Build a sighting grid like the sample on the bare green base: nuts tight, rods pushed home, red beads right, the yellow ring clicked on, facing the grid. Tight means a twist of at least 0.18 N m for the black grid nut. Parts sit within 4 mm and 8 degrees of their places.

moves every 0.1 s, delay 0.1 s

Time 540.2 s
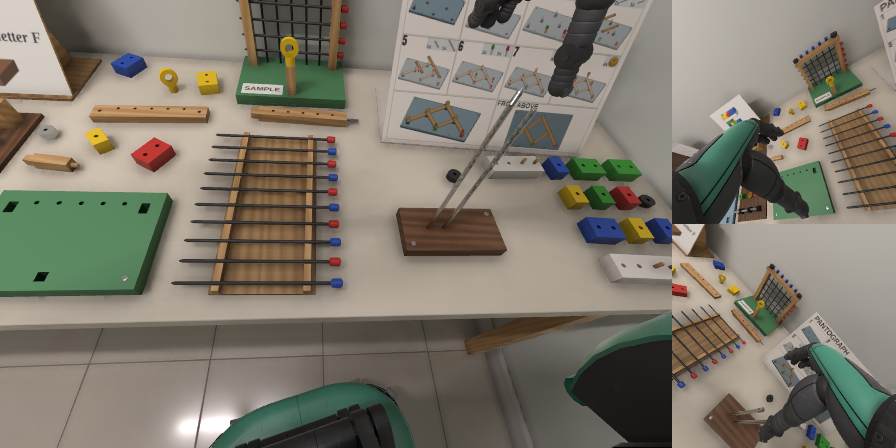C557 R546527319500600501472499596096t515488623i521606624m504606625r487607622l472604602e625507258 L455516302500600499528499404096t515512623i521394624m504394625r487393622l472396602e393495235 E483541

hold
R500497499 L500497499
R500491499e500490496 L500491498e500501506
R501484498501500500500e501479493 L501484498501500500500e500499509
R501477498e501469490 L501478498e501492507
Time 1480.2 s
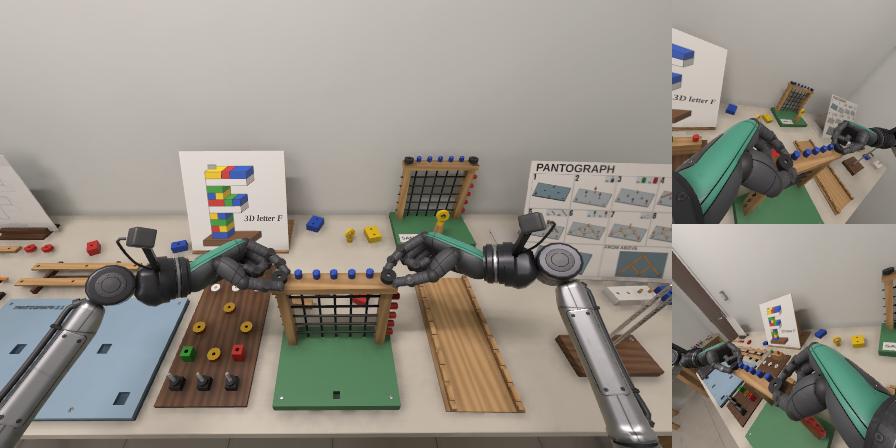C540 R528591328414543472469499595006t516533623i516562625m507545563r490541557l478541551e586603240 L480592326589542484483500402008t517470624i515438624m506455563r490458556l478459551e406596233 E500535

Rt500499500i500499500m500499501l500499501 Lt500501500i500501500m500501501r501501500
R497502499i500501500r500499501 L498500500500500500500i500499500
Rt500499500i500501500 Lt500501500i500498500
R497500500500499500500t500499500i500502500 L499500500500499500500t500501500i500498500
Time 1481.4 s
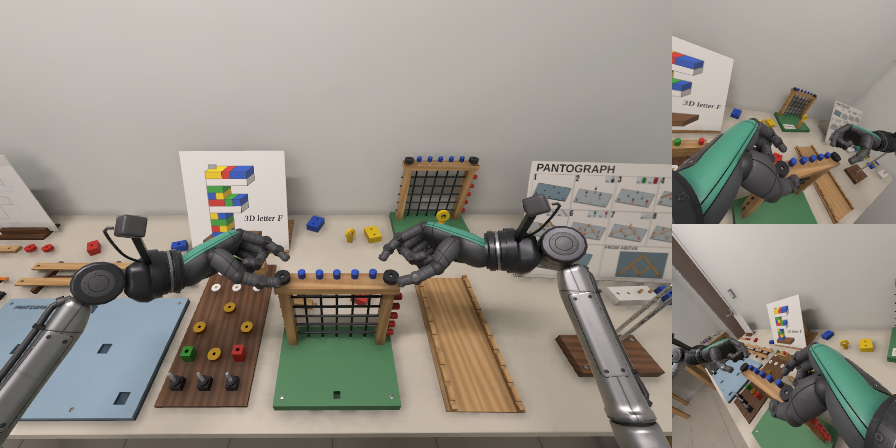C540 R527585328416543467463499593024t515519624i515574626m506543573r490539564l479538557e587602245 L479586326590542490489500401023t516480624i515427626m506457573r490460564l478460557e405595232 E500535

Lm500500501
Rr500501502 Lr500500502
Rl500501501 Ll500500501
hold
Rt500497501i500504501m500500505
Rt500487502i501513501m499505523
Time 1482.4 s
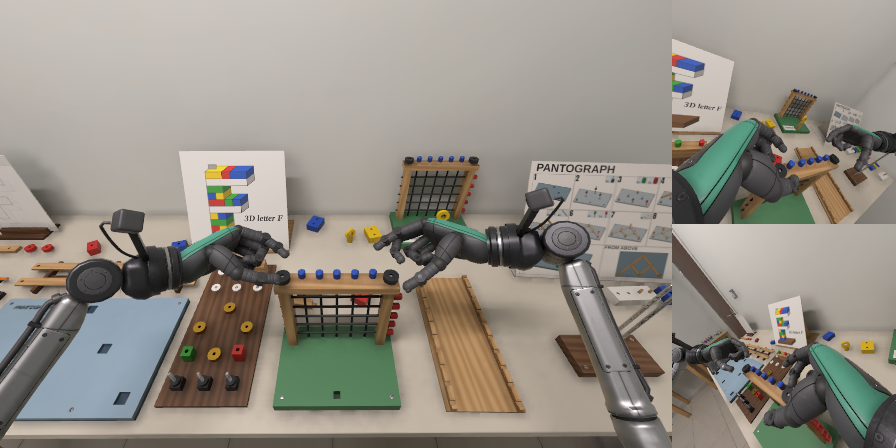C540 R527584328416543466463499593067t515499625i519596626m505566617r490541566l479539559e587601246 L480584326590542490489500401023t516480624i515427626m506457574r490460566l478461560e404595233 E500535

Rm501519500
hold
hold
R500499503503496501500t500507501i500498501m500497500 L489497503502501505500
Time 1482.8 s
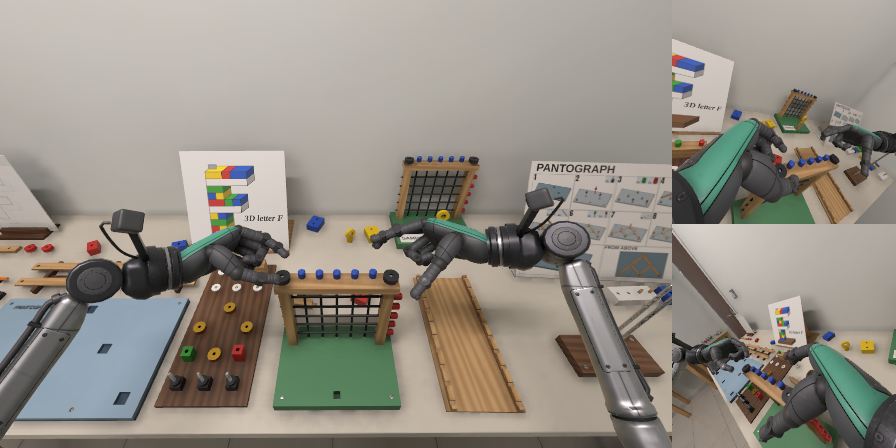C540 R527584328416543466463499593096t515488623i524606624m506605625r490541566l479539559e587601246 L480584326590542490489500401023t516480624i515427626m506457574r490460566l478461560e404595233 E500535

R499498506506492501500t500512501i500492501m500491500 L476495506504502510500
R498497509509489501500t500515501i500488501m500488500 L464492509506503514500
R498496511511487502500t500513500i500490500m500488500 L459492510507503516500
R498496511513486502500t500513500m500488500 L457491511507504518500
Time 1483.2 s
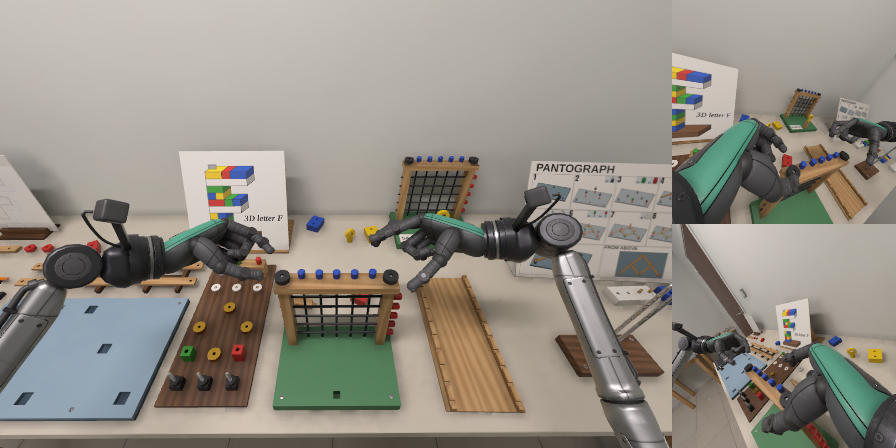C540 R527583330419544462454492588084t515499624i523598627m506598625r490541566l479539559e586600251 L471583329584553490487503401023t516480624i515427626m506457574r490460566l479461560e400591235 E500535

R499496510513486502500t500514500i500493499m500488500 L457491511507504518500
R498497510513486501500t500516500i500489500m500488500 L457491511508504518500
R498496510512486502500i500488500m500488500 L457491510508504518500
R498496510512486502500t500503500i500488500m500488500 L457492510507504519500
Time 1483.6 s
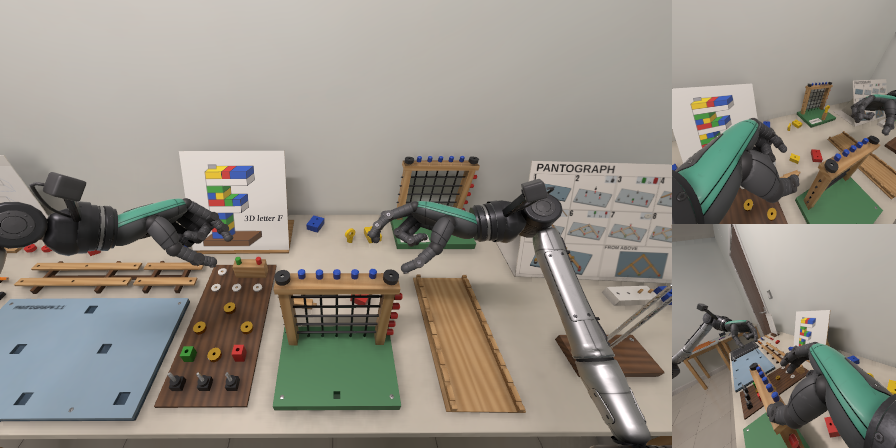C540 R527582334426550455438476575055t515515624i523587626m506583625r490541566l479539559e584597261 L453581333568573493480510403023t516480624i515427626m506457574r490460566l479461560e392582239 E500535

R498496510512486501500t500501500i500488500m500495500 L457492510507504519500
R498496510513486501500t500501500i500495500m500496500 L457492511507504518500
R498496510513486502500i500495500 L457492510508504518500
R498496510513486502500t500506499i500497499m500495499r500500499 L457493510508504518500
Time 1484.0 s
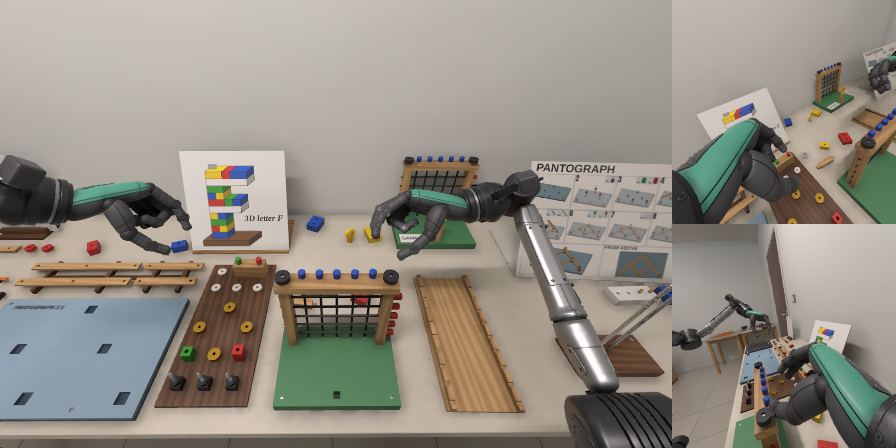C540 R526581338435557450425463555038t515520624i523573626m506573625r490541566l479539559e581591272 L434578338546589498471513405023t516480624i515427626m506457574r490460566l479461560e386574241 E500535

R498496510512486501500t500501500i500498500m501499500 L458493510507503519500
R498496510512486501500t500506499i500496499m500497499 L458492510507503518500
R498496510513485501500t500498500i500500501m500501500e493475524 L460493509507503517500
R497496510513485502500i500501500e496472523 L466495507506503515500
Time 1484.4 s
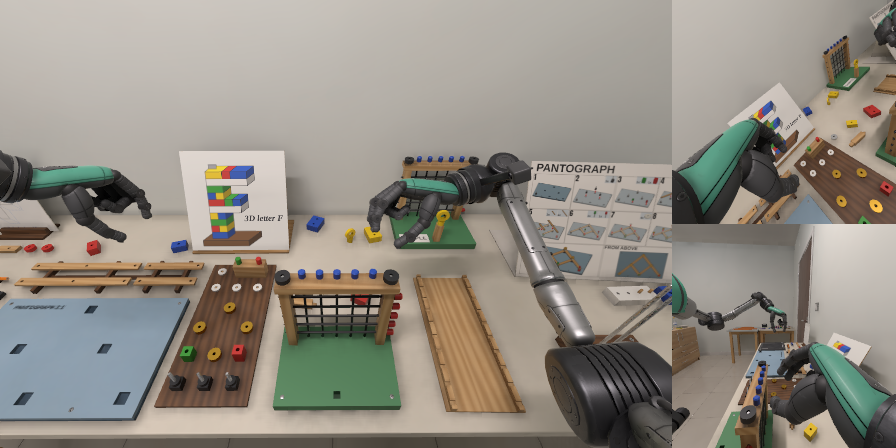C540 R526580342444564448417453531032t515524624i523571625m506570625r490541566l479539559e577583282 L416575342523597506463515408023t516480624i515427626m506457574r490460566l479461560e382567242 E500535

R498496510512486502500m500502501r500500501e497470522 L474496505505503512500
R499496510512487501500i500501500e495469520 L486497503
R499496509512487501500e490470518
R499497507510489501500e489474515
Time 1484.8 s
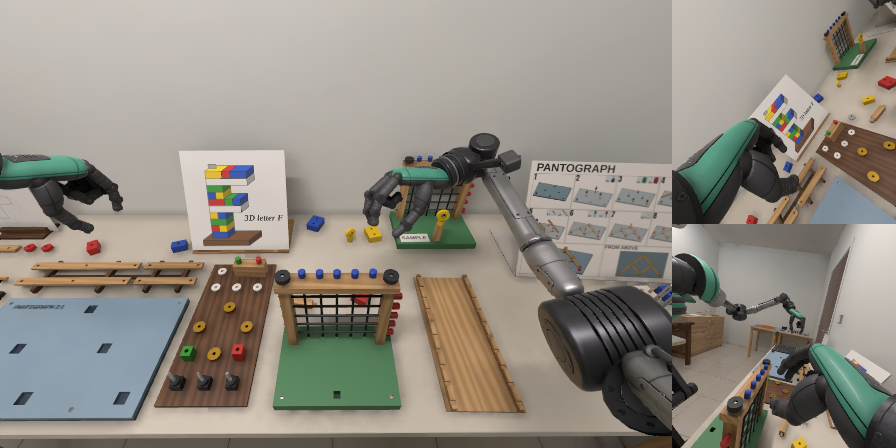C540 R525578346453572449415448505034t515522624i523572625m506572625r490540566l479539559e575571291 L404574345507599513457514411023t516480624i515427626m506457574r490460566l478461560e381563242 E500535

R499498505508492501500e492480511 L500500500
R500498503
R500499501502498500500
hold
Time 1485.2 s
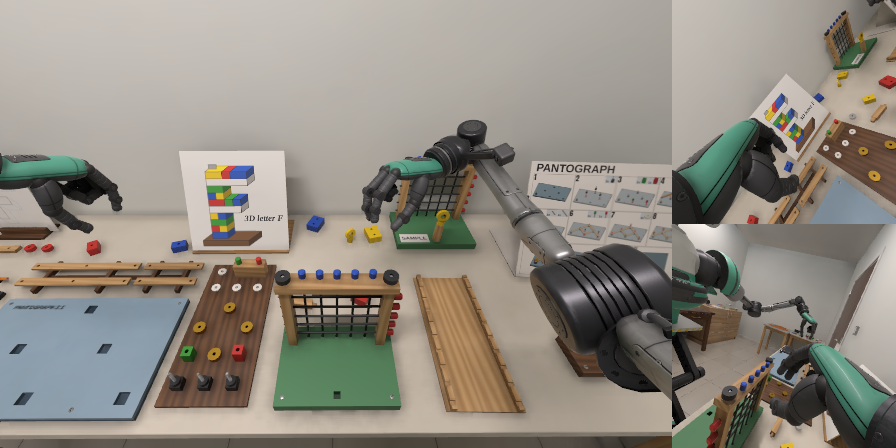C540 R525578348458577453416447489034t515522624i524572626m506572625r490540566l479539559e572562296 L404574345507599513457514411023t516480624i515427626m506457574r490460566l479461560e381563242 E500535

hold
B500501500
B503508500
B508521500
